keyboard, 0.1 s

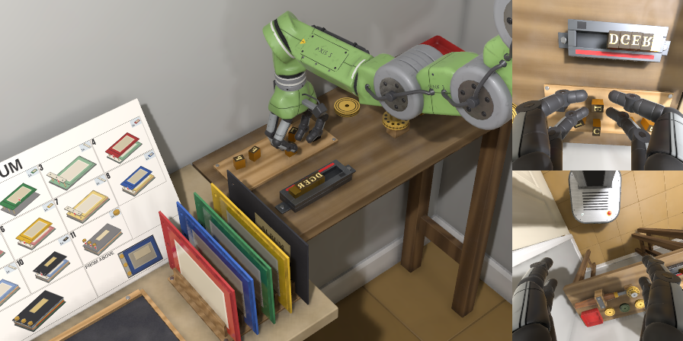R 451 970 1195, 0 100 0, -95 0 -30, 126, tips 18 -74 147, 18 74 147, -18 74 147, -18 -74 147. L 26 1162 1287, 5 100 -6, -78 0 -63, 26, tips 18 21 130, 18 -21 130, -18 -21 147, -18 21 147. Base. Camera 1210, -3 69 72, 100 5 0

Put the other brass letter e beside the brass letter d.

L> f3
